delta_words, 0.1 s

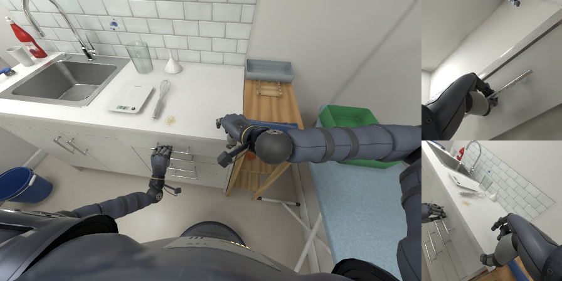R 45 407 312, -15 94 31, -41 -35 84, 41, tips 15 8 124, 15 85 125, 6 43 74, -10 41 66, -22 39 60. L -202 617 394, 15 21 96, -4 98 -21, 0, tips 16 -43 123, 21 -50 124, 7 -45 122, -11 -47 119, -28 -54 109. Base. Head 9 54. Camera 1420, 0 81 58, 100 0 0

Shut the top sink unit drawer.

R right 0 open 1t500500500i500500500m500500500r500500499l500500499 L right 1 up 4 away 8 tipaway 0t504464478i499519490m498506496r500500501l500502499
